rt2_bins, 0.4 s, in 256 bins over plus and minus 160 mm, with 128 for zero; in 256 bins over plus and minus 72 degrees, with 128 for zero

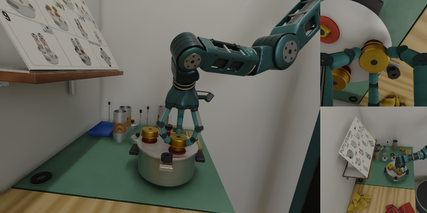R 526 119 150, 0 0 -100, 11 99 0, 49, tips 0 -33 152, 29 17 152, -28 16 152. Base. Camera 576 568 341, 2 -97 -22, -100 -4 7

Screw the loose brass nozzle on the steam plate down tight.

0 128 128 128 128 128 177 159 128 125 128 132 130 129 125 130 128 128 128 128
